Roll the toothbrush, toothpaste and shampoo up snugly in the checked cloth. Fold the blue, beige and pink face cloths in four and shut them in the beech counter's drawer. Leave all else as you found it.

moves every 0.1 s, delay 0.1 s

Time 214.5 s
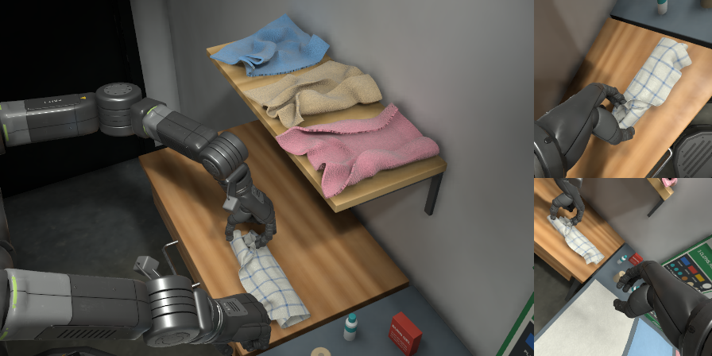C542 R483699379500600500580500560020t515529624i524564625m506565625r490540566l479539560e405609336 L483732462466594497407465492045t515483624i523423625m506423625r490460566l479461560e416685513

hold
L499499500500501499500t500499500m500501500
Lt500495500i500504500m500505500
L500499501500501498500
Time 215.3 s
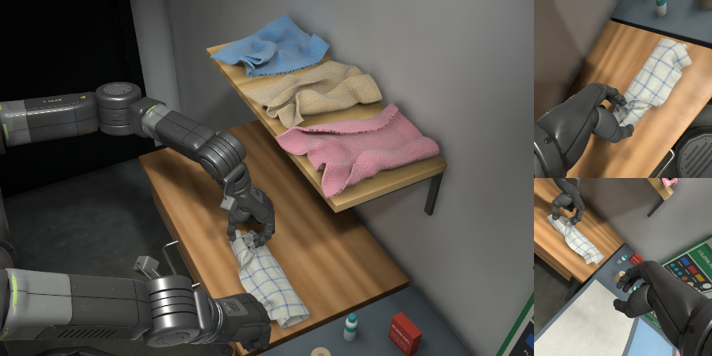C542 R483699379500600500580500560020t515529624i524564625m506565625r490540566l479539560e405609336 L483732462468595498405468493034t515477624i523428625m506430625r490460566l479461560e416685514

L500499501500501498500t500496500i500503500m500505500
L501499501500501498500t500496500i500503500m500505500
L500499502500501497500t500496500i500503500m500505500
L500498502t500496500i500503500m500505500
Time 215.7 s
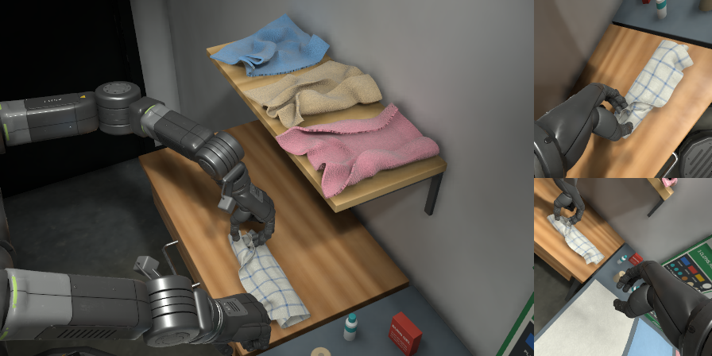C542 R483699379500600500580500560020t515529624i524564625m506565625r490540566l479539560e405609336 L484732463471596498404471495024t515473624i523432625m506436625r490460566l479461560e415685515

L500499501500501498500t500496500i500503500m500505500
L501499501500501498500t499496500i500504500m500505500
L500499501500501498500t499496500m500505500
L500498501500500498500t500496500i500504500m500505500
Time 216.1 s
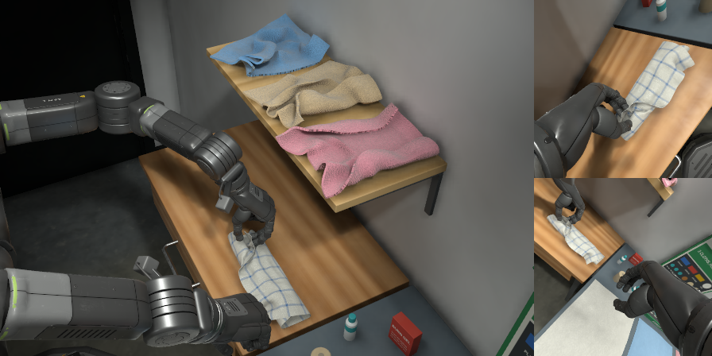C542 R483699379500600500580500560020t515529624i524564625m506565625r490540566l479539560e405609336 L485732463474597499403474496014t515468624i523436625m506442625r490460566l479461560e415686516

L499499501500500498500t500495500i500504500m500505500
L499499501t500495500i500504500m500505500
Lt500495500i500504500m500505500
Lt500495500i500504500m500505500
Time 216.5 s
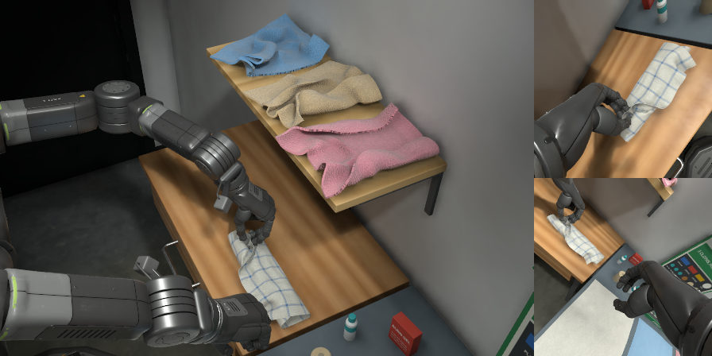C542 R483699379500600500580500560020t515529624i524564625m506565625r490540566l479539560e405609336 L485732463476597499403476497003t515463625i523441625m506448626r490460566l479461560e414686517

Lt500495500i500504501
Lt500493499i500504500m500504499
Lt500492499i500505500
Lt500493499i500506499
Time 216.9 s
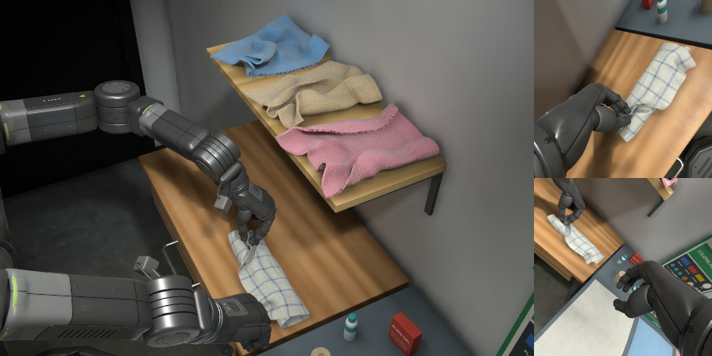C542 R483699379500600500580500560020t515529624i524564625m506565625r490540566l479539560e405609336 L485732463476597499403476496000t515461625i524445626m507450627r490460566l479461560e414686517

Lt500497499i500506499
Lt500495498i499502499m499505497
Lt500489496i498504498m498508496r500500499l500500499
Lt501482494i498506497m498510495r500500497l500500497
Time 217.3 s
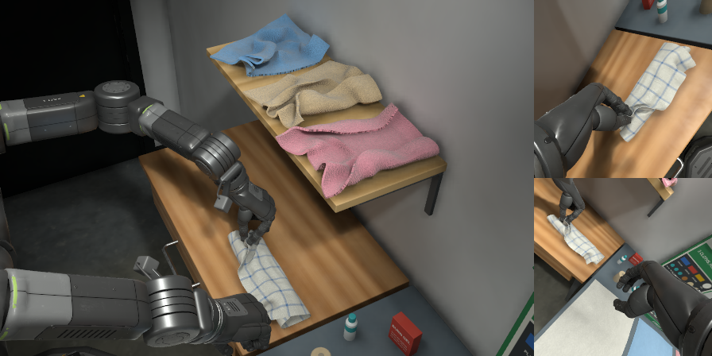C542 R483699379500600500580500560020t515529624i524564625m506565625r490540566l479539560e405609336 L485732463476597499403476496000t516461626i524449626m507450627r490460566l479461560e414686517

Lt501480493i498508497m498511494
Lr500500497
Lr500500497l501499498
Lr500500497l501499498
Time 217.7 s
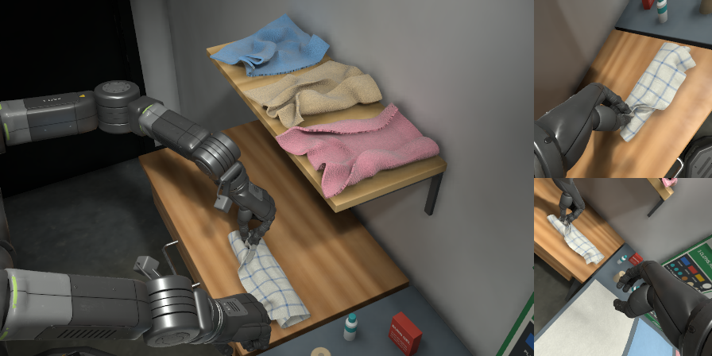C542 R483699379500600500580500560020t515529624i524564625m506565625r490540566l479539560e405609336 L485732463476597499403476496000t515459625i524449626m504451626r490460563l479461557e414686517

Lr500500497l501499498
L498499501500500499500r500500497l500500498
L497498501500500497500l500500498
L495498501500499495500r500499497l500500498
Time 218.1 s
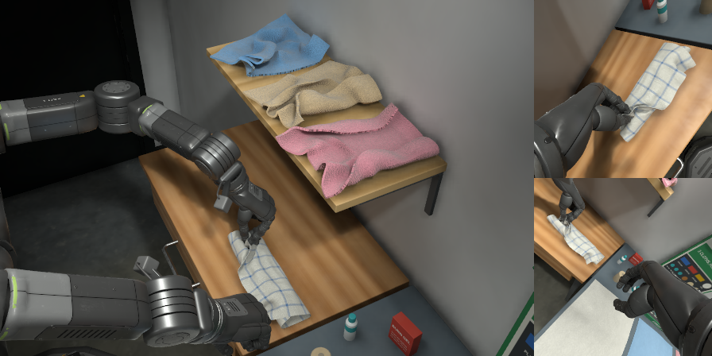C542 R483699379500600500580500560020t515529624i524564625m506565625r490540566l479539560e405609336 L485732463477597499403477496000t515459625i524449626m504452626r490460560l479459554e414686517

L494497501501498492500l500499498
L492497501501497490500
L491497501501497488500r499499499l500499499
L490498501501497487500
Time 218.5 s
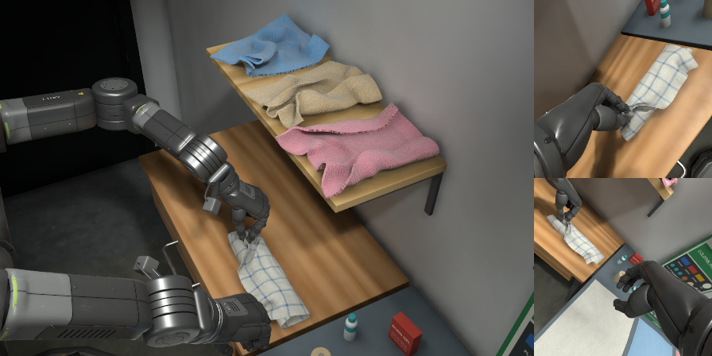C542 R483699379500600500580500560020t515529624i524564625m506565625r490540566l479539560e405609336 L483731464487599500401487494000t515459625i524449626m504452626r490459557l479459552e412687521

L490498500501498487500r500498499e492502513
L490499500501497487500
L491499500501497487500
L490500500501497488500
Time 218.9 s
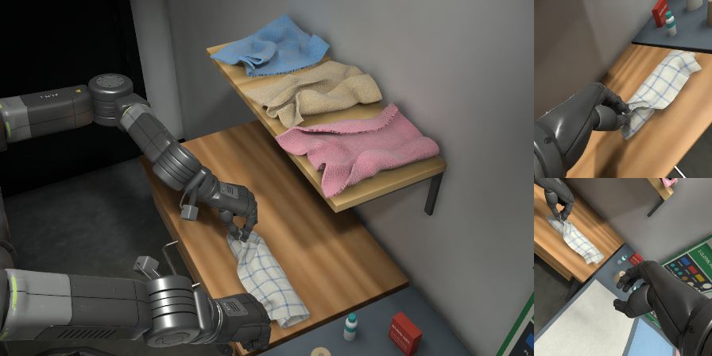C542 R483699379500600500580500560020t515529624i524564625m506565625r490540566l479539560e405609336 L480731464507600501401507489000t515459625i524449626m504452626r490458556l478458551e408688527

L490501501502497488500r499499500
L491502500502496487500i498508497
L491502500502496487500
L491503500502497488500
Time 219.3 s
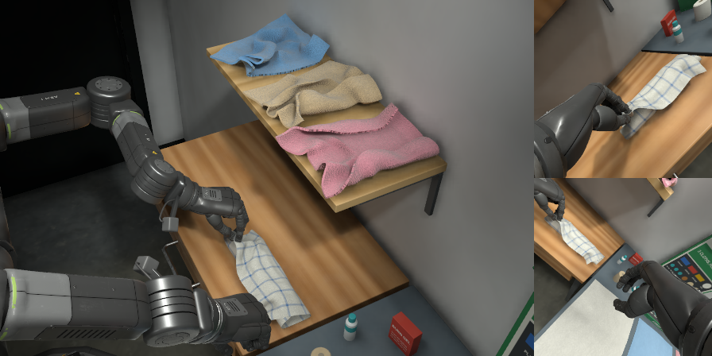C542 R483699379500600500580500560020t515529624i524564625m506565625r490540566l479539560e405609336 L478731464525597504405526485000t515459625i524448626m504452626r490457556l478458551e405693530

L492503500503497487500
L492503499503496487500e499509497
L493504499502496487500
L493505499503496488500
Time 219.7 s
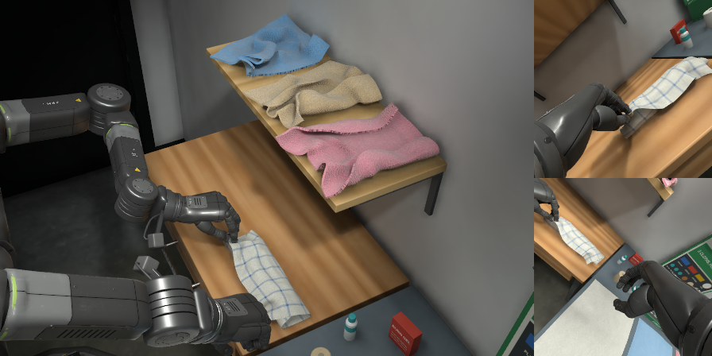C542 R483699379500600500580500560020t515529624i524564625m506565625r490540566l479539560e405609336 L475733464543590509412544482000t515459625i524448626m504452626r490457556l478458551e404697529

L493506500503496488500
L494506500503496487500
L495507499503496488500
L495507499504496489500e503510490
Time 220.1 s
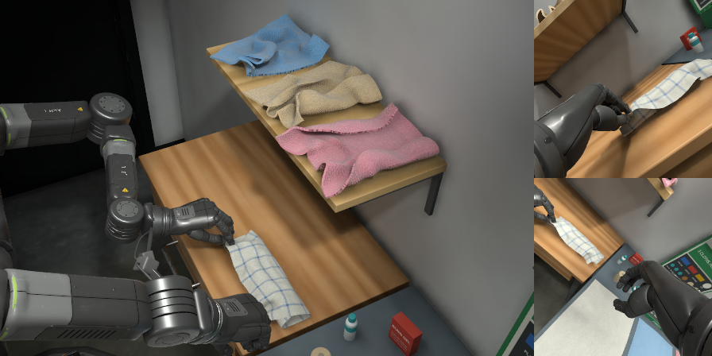C542 R483699379500600500580500560020t515529624i524564625m506565625r490540566l479539560e405609336 L473735464558580516423560479000t515458625i524448626m504452626r490457556l478458551e403703527

L496505500503497491500
L497503500502498494500
L498502500501499496500
hold
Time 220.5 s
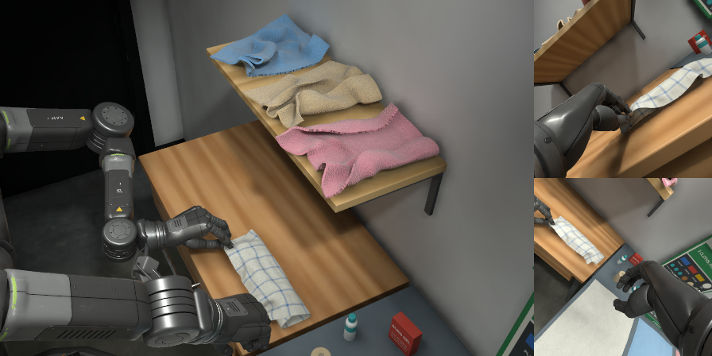C542 R483699379500600500580500560020t515529624i524564625m506565625r490540566l479539560e405609336 L472737464567571522432570478000t515458625i524448626m504452626r490457556l478458551e404707524

L499500501
hold
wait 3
L499499500500499500500
L500500500501499499500
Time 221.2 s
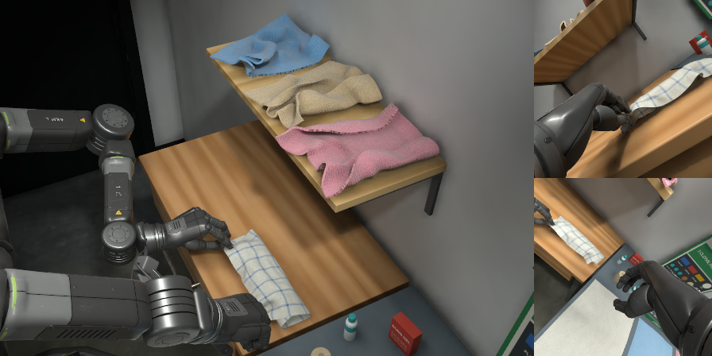C542 R483699379500600500580500560020t515529624i524564625m506565625r490540566l479539560e405609336 L472738464568570522434572478000t515458625i524448626m504452626r490457556l478458551e404708523

L500502500501499498500
L500504500501498498500
L499504500500497498500e497512494
L499503500500498498500e495514495
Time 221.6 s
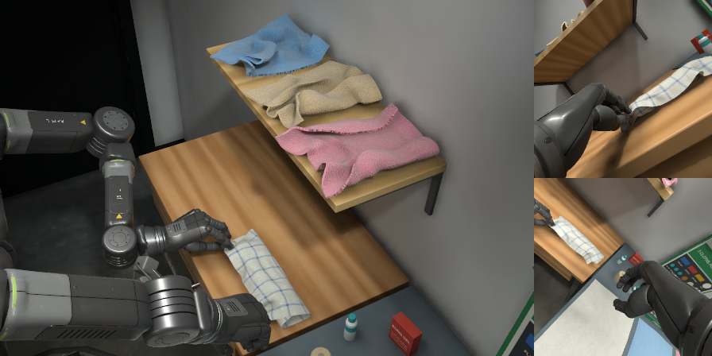C542 R483699379500600500580500560020t515529624i524564625m506565625r490540566l479539560e405609336 L473739464569568524436573478000t515458625i524448626m504452626r490457556l478458551e404709522

L499502501e496511497
Le498505498
L500499500
hold
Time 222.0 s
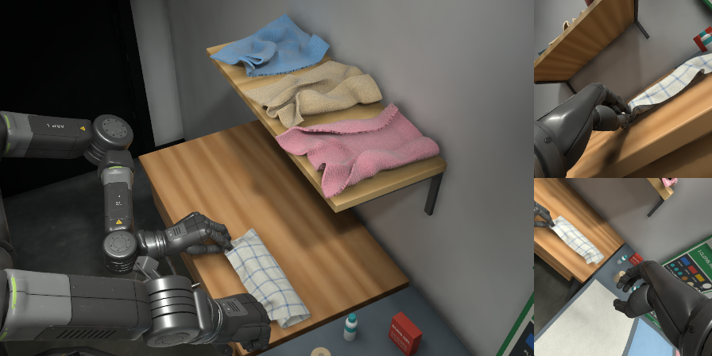C542 R483699379500600500580500560020t515529624i524564625m506565625r490540566l479539560e405609336 L473740464570567526437574477000t515458625i524448626m504452626r490457556l478458551e403713521

L499499500
hold
Lt501484494i498507497m502508496
L499497501t501493497i499501499m502501498r500501502l501501502
L498496500t500505499i500490501m502490499r500501505l501501503
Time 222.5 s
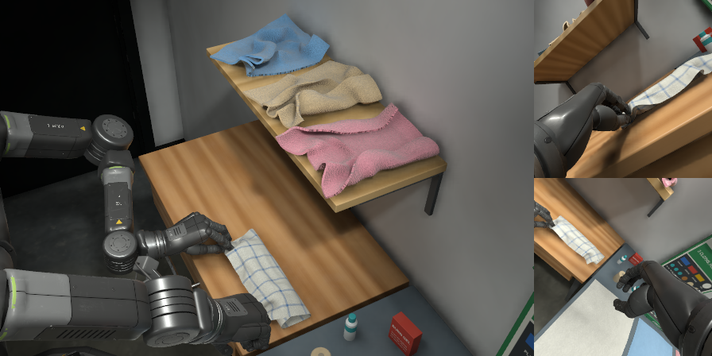C542 R483699379500600500580500560020t515529624i524564625m506565625r490540566l479539560e405609336 L473740463570567526437574477000t516458625i525448626m506451626r490457556l478458551e403713521

L496497500t499511499i500486501m500485500r500502505l501502505e497505499
L492499499t498513500i499489500m500486500l500501503e494509499
L488499500i499496499m500492500r500500502e493510500
L486497500500499500500t500503500m500498499r500500502l500500502e493510501
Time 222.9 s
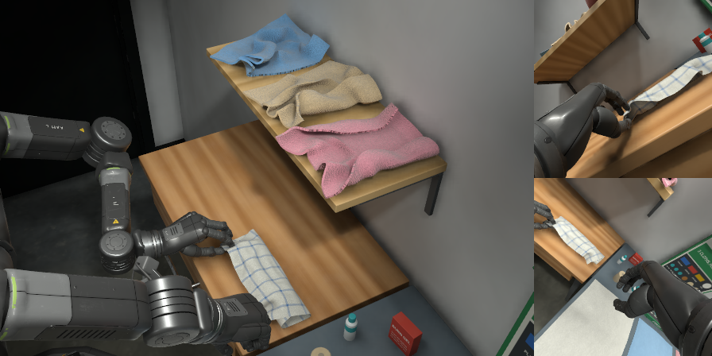C542 R483699379500600500580500560020t515529624i524564625m506565625r490540566l479539560e405609336 L470739463570567526437574477017t515468624i524436626m506437626r490459561l479460556e401715521

L486497501500499501500e492510501
L488495502500500502500m500501500r500500502e492508503
L488494502499500502500r500500502l500500502e492506504
L489493503499500502500e494505504
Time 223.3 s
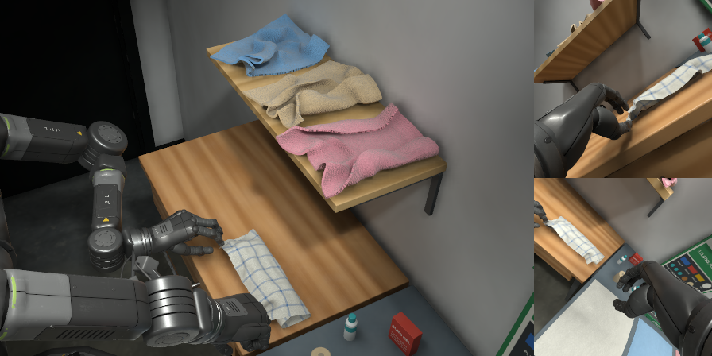C542 R483699379500600500580500560020t515529624i524564625m506565625r490540566l479539560e405609336 L465738463568569526436573476018t515470624i524437625m506437625r490459564l478460558e398719522

L490493503499500503500
L492493503499500503500r500501501
L495494502
L497496502r500501501l501501500
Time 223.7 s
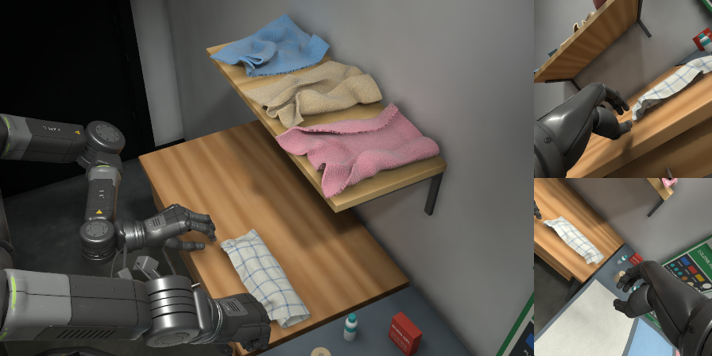C542 R483699379500600500580500560020t515529624i524564625m506565625r490540566l479539560e405609336 L461735464565571525433570475018t515470624i524437625m506437625r490459565l478460559e396720524

hold
hold
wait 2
L500498500499500501500t500502500i500498500m500498500
L501496499499500502500t500508500i500493500m500492500
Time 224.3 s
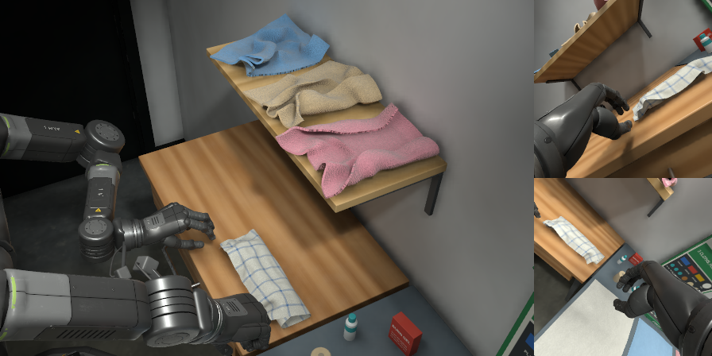C542 R483699379500600500580500560020t515529624i524564625m506565625r490540566l479539560e405609336 L461735465565572525433570475018t515470624i524436625m506437625r490460566l479461559e396719524

L503494498499500504500t500513500i500487500m500487500
L505492497498499505500t500517500i500484500m500483500
L507489495497499506500t500518500i500482500m500482500
L509488494497500508500t500518500i500482500m500482500
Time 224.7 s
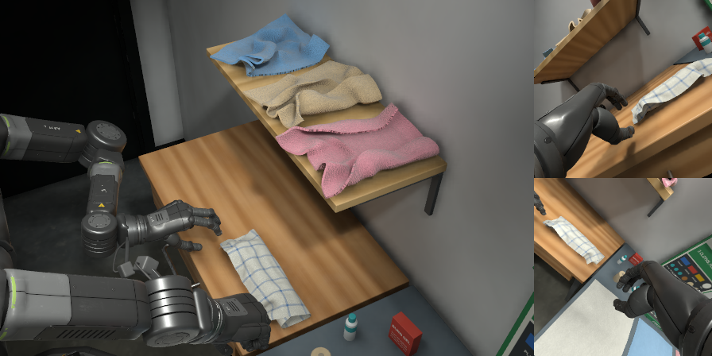C542 R483699379500600500580500560020t515529624i524564625m506565625r490540566l479539560e405609336 L463733463560576523429565473048t515484624i524422626m506421625r490460566l479461559e397719523

L510488494496500508500t500518500i500483500m500483500
L510488494496499508500t500517499i500483499m500483500
L510490494497499508500t500514499i500487499m500486500e512491489
L511491494497499508500
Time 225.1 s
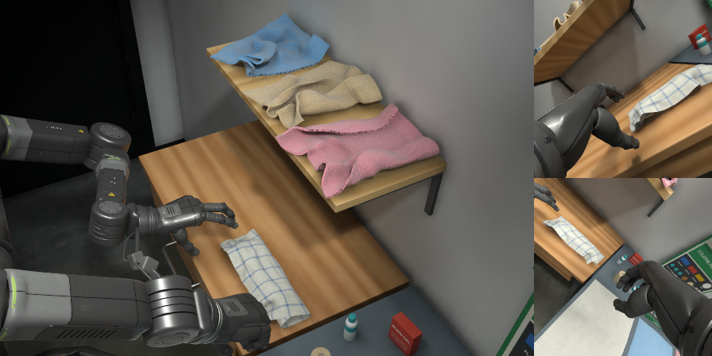C542 R483699379500600500580500560020t515529624i524564625m506565625r490540566l479539560e405609336 L467728460550584520422554469093t515507624i524398625m506399626r490460566l479461559e401717519

L512493494496499508500
L512495494496499508500
L513495493496499508500
L514496493496498508500
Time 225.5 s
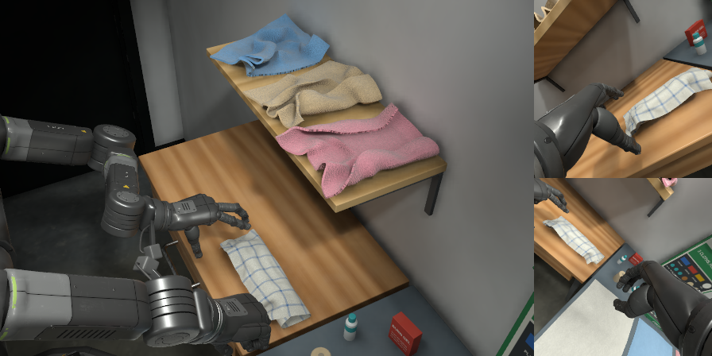C542 R483699379500600500580500560020t515529624i524564625m506565625r490540566l479539560e405609336 L472726457539591516416542465096t515512623i524396625m506394625r490460566l479461559e406714514

L515497493497498508500
L515497492497498508500e513486487
L516497492496498508500e514479490
L517497493496498508500e514477490
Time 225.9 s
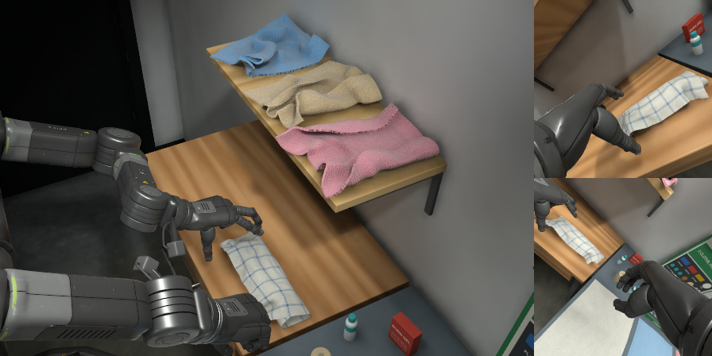C542 R483699379500600500580500560020t515529624i524564625m506565625r490540566l479539560e405609336 L478726454527596512413529461096t515512623i524396625m506394625r490460566l479461559e410711508

L516498493496498508500e513478489
L516498492496498507500e512478488
L515498493496498507500e510477488
L514498493496499507500e509478488
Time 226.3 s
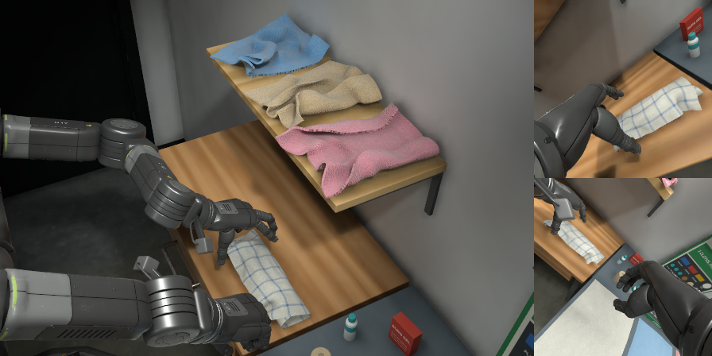C542 R483699379500600500580500560020t515529624i524564625m506565625r490540566l479539560e405609336 L486726450515599507411516457096t515512623i524396625m506393625r490460566l479461559e416701503

L514501492496500507500e508481487
L515506492496500507500e508484486
L513511493497500506500e506487487
L510516495497500505500e504491489
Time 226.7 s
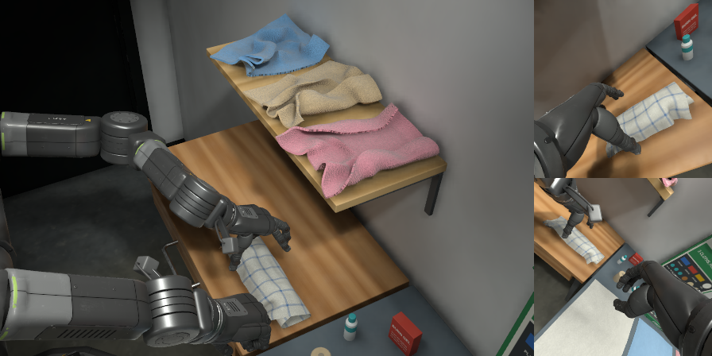C542 R483699379500600500580500560020t515529624i524564625m506565625r490540566l479539560e405609336 L492728446504600502410504456096t515512623i524396625m506393625r490460566l479461559e419692498

L505518497498500503500e502493494
L501518499e501496498
L499516500e501498500
L498513501
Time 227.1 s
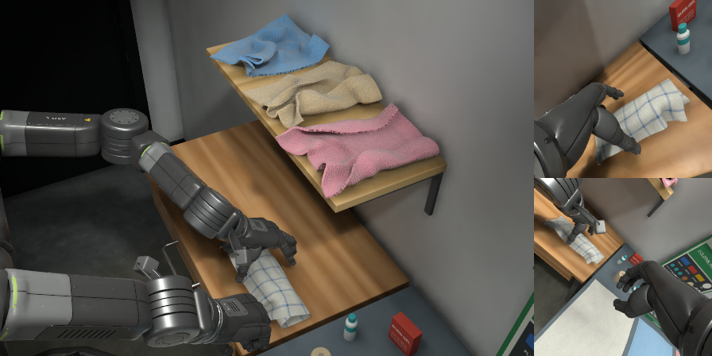C542 R483699379500600500580500560020t515529624i524564625m506565625r490540566l479539560e405609336 L494736445500600500410499456096t515512623i524396625m506393625r490460566l479461559e421689496

L498509501
L499506500
hold
hold
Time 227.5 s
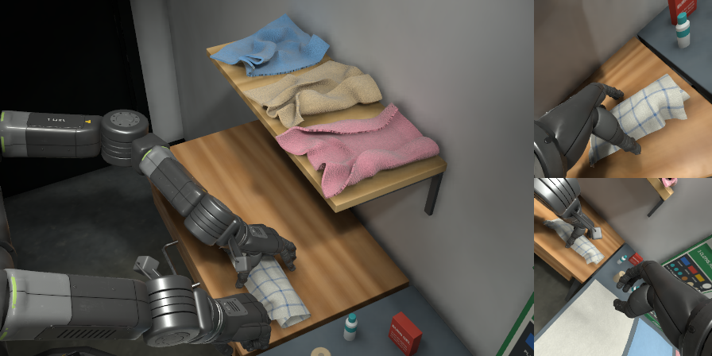C542 R483699379500600500580500560020t515529624i524564625m506565625r490540566l479539560e405609336 L494740445500600500410500456096t515512623i524396625m506393625r490460566l479461559e420691496

hold
L499499501
L499500501
L498501501
L498503500500500499500
L499503500501500498500
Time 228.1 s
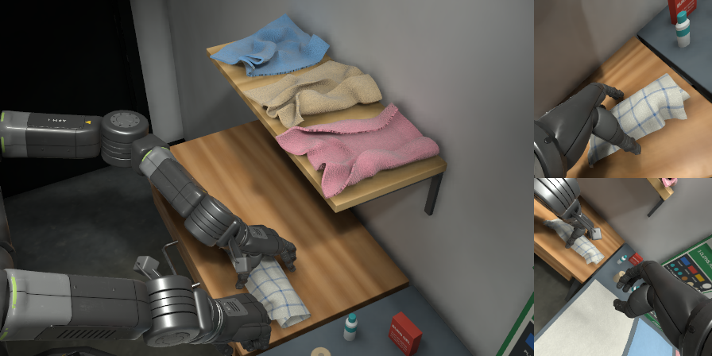C542 R483699379500600500580500560020t515529624i524564625m506565625r490540566l479539560e405609336 L494741445500600500410500456096t515512623i524396625m506393625r490460566l479461559e420691496

L499502500
L498501500
hold
L499499501
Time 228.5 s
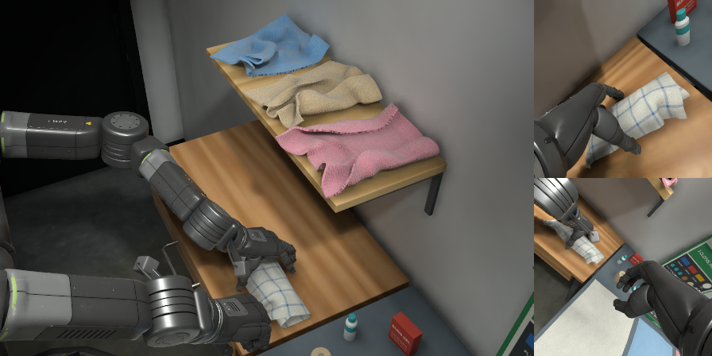C542 R483699379500600500580500560020t515529624i524564625m506565625r490540566l479539560e405609336 L494742445501600501410502456096t515512623i524396625m506393625r490460566l479461559e420692496

hold
hold
Lt500490502i500505501m500506500
Lt500485502i500511501m500511500
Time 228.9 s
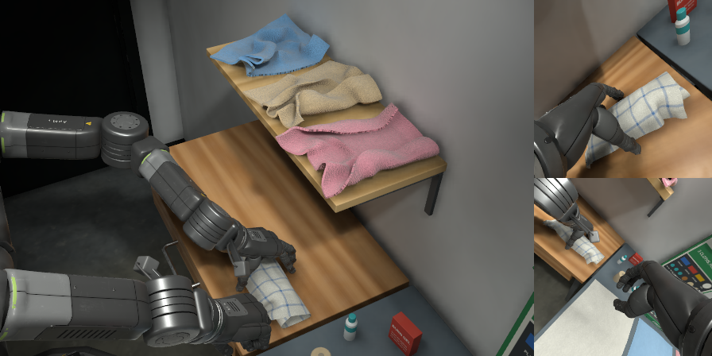C542 R483699379500600500580500560020t515529624i524564625m506565625r490540566l479539560e405609336 L494742445501600501410501456096t515512623i524396625m506394625r490460566l479461559e420692496

Lt500485501i500510500m500512500
Lt500490500m500512500
Lt500491499i500506499m500512500
Lt500496500i500510500m500512500
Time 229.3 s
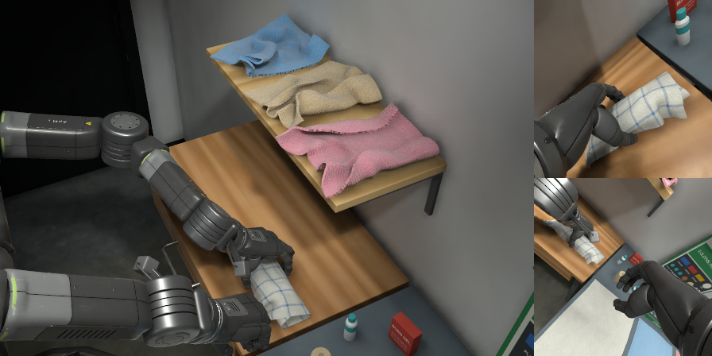C542 R483699379500600500580500560020t515529624i524564625m506565625r490540566l479539560e405609336 L494742445501600501410501456072t515495625i523408626m506408625r490460566l479461559e420692496

Lt500495500m500505500
Lt500497500i500504500m500504500
Lt500499500i500499500m500501500
Lt500495500i500501500m500504500r500500499l500499499
Lt500492499i500504499m500506499r500500497l501500497
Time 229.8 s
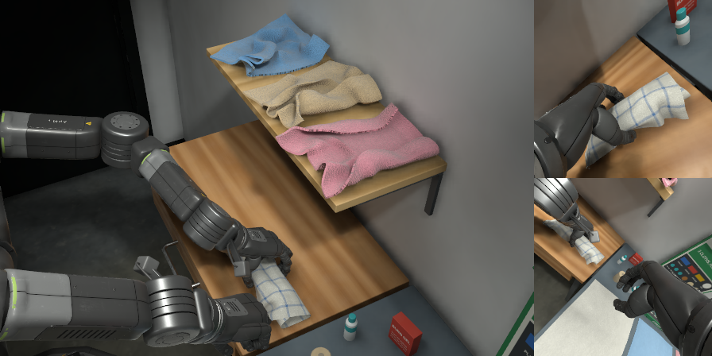C542 R483699379500600500580500560020t515529624i524564625m506565625r490540566l479539560e405609336 L494742445501600501410501456058t515489625i523416626m506417626r490460566l479461559e420692496

hold
Lt500493499i500504500m500506499r500500497l501500497
Lt500494500i500503500r500500497l500500497
Lt500496500i500502500m500505499
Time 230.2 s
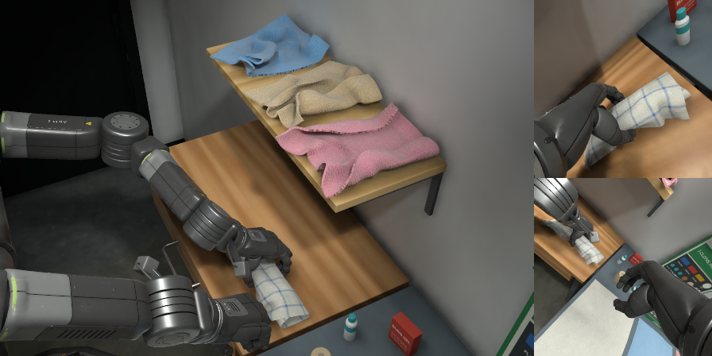C542 R483699379500600500580500560020t515529624i524564625m506565625r490540566l479539560e405609336 L494742445501600501410501456054t515488624i524419625m506419625r490460562l479461556e420692496

L500499501t500497500m500504500r500499498l500499499
Li500501500r500499500
L500499501t500497500m500503500r500499501l500499501
Lt500497500r500500502l500500502
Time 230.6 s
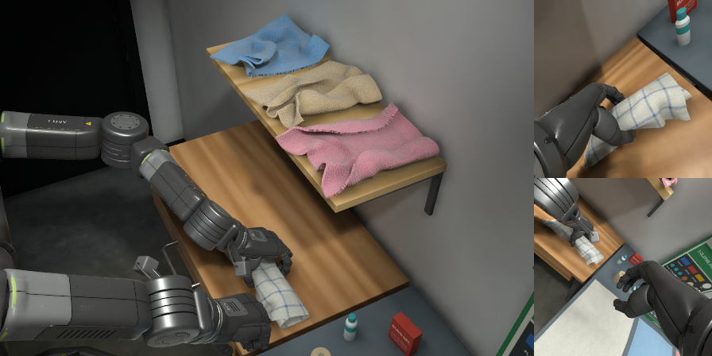C542 R483699379500600500580500560020t515529624i524564625m506565625r490540566l479539560e405609336 L494742445501600501410501456054t515489624i524419625m506419626r490459561l479460554e420692496

L500499501499500501500t500498500i500499500r500500502
Lr500500502l500501502
L500499501m500502500
Lr500500501l501500502
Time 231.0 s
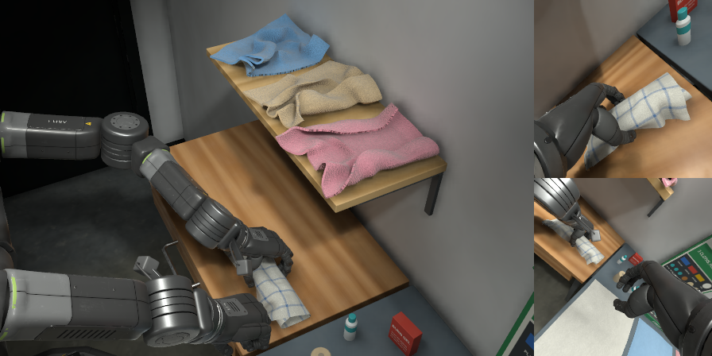C542 R483699379500600500580500560020t515529624i524564625m506565625r490540566l479539560e405609336 L495742445500600500410500456055t515489624i524419625m506420626r490459563l478461557e420692496

Lr500500501
L500499501
hold
Lr500500501
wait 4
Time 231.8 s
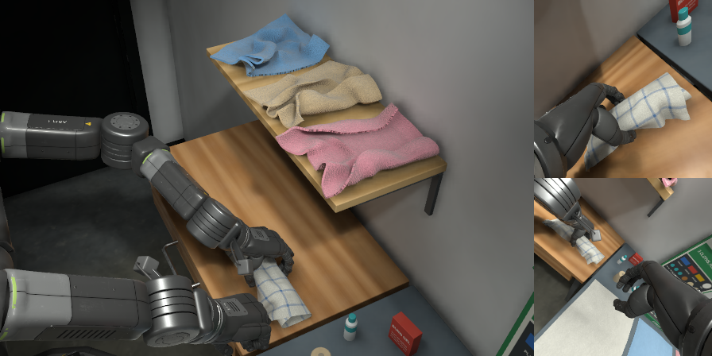C542 R483699379500600500580500560020t515529624i524564625m506565625r490540566l479539560e405609336 L495742445500600500410500456055t515489624i524418625m506420626r490459565l479460558e420692495

hold
Lt500500501i500498501m500499500
Lt500509501i500490502m500489501l500500501
Lt500519499i500481500m500478500r500500501
Lt500521498i500481498m500476499
Li500486497m500479498
Lm500491499
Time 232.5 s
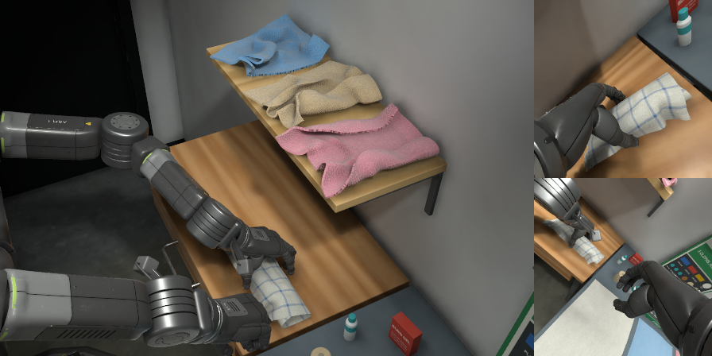C542 R483699379500600500580500560020t515529624i524564625m506565625r490540566l479539560e405609336 L495742445500600500410500456090t515506624i524401626m506401626r490459566l479460559e420692495

Lm500498500
Lm500502500
hold
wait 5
L498498500e501495498
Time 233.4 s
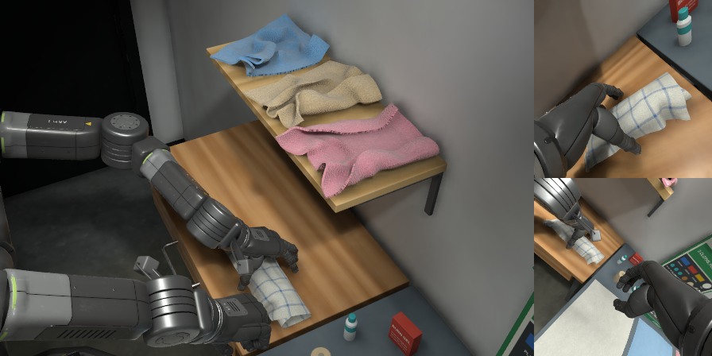C542 R483699379500600500580500560020t515529624i524564625m506565625r490540566l479539560e405609336 L495742445500600500410500456096t515512623i524394624m506394625r490459566l479460559e420692495

Le501495498
L498497500500500500500
hold
L498498500
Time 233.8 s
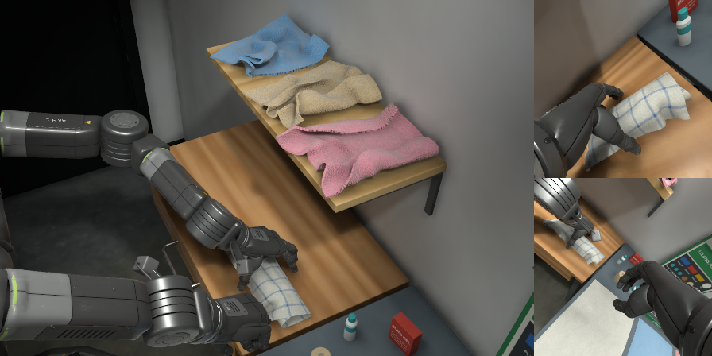C542 R483699379500600500580500560020t515529624i524564625m506565625r490540566l479539560e405609336 L495742445500600500410500456096t515512623i524394624m506394625r490459566l479460559e420691495

hold
hold
hold
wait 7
L499498498
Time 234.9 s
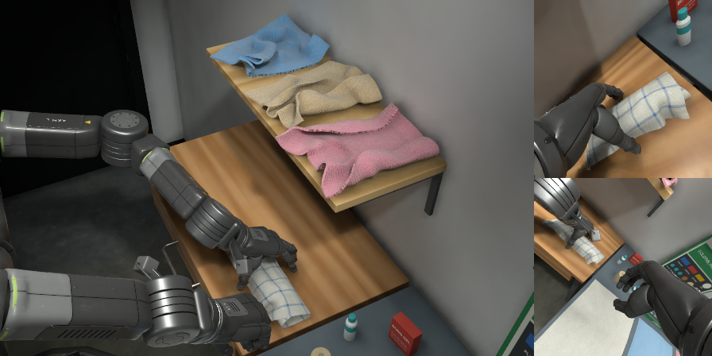C542 R483699379500600500580500560020t515529624i524564625m506565625r490540566l479539560e405609336 L495742445500600500410500456096t515512623i524394624m506394625r490459566l479460559e420691496

L500498496
L501497493
L501497490
L503498487
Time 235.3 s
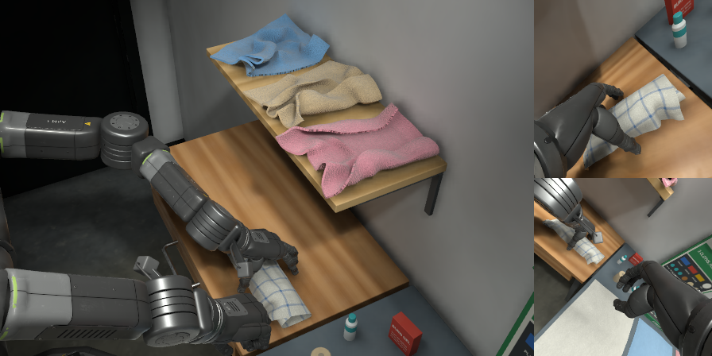C542 R483699379500600500580500560020t515529624i524564625m506565625r490540566l479539560e405609336 L495741443500600500410500456096t515512623i524394624m506394625r490459566l479460559e421691494

L505498484
L507499483
L507499484
L504500488
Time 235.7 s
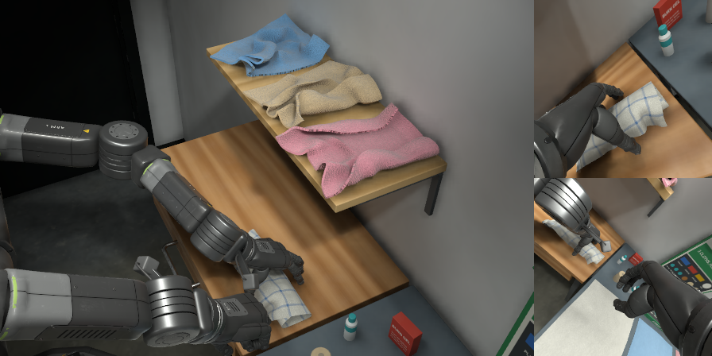C542 R483699379500600500580500560020t515529624i524564625m506565625r490540566l479539560e405609336 L498741436500600500410500456096t515512623i524394624m506394625r490459566l479460559e421690486

L502499493501499499500
hold
hold
L499499501
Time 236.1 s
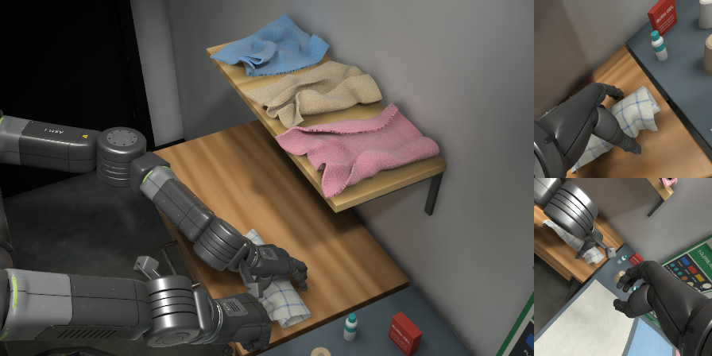C542 R483699379500600500580500560020t515529624i524564625m506565625r490540566l479539560e405609336 L499742433500600501411501455096t515512623i524394624m506394625r490459566l479460559e422690480

hold
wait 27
L499499500500501500500
L499499500500502500500
L499500500500503499500
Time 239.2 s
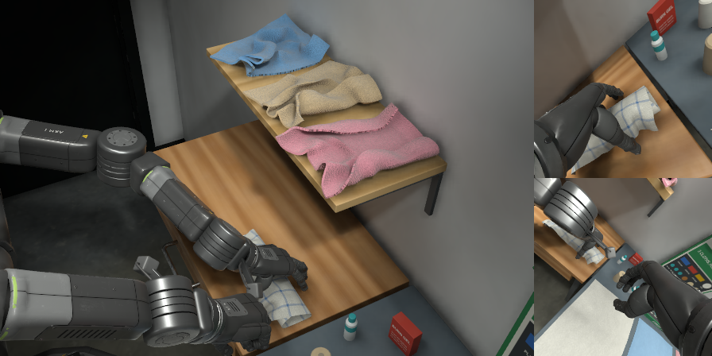C542 R483699379500600500580500560020t515529624i524564625m506565625r490540566l479539560e405609336 L499742433501600501410501456096t515512623i524394624m506394625r490459566l479460559e422690480

L499500500500504499500
L499501500500505499500
L500501499500506498500
L500500499500505498500
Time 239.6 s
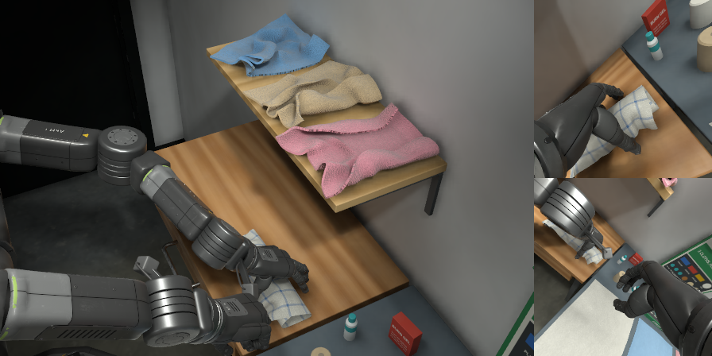C542 R483699379500600500580500560020t515529624i524564625m506565625r490540566l479539560e405609336 L500742433502600501408502462096t515512623i524394624m506394625r490459566l479460559e422691482

L499500499500503499500
hold
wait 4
Lt500495501i500503501m500502500
Lt500489501i500511501m500507500
